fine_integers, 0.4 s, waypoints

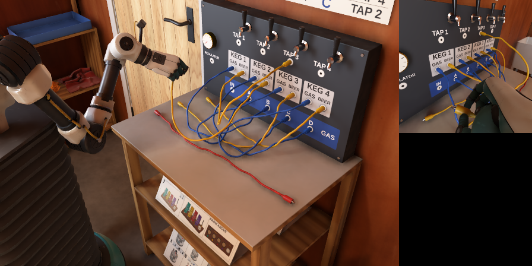R 500 -368 183, 58 -8 -81, 4 -99 12, 2, tips 19 34 106, 19 56 108, 7 45 63, -10 43 56, -22 41 51. Base. Camera -508 -947 754, 73 37 -58, 43 -90 -4
49968,-36766,18288,28909,1095,9137,170,1852,3365,10634,1852,5607,10808,671,4462,6289,-977,4265,5568,-2162,4134,5110,0,0,0

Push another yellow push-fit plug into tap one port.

52041,-43526,22288,27144,-3998,8761,40,1837,4161,10246,2049,4713,10318,671,4562,6189,-1077,4365,5467,-2162,4234,5009,27,-22,7
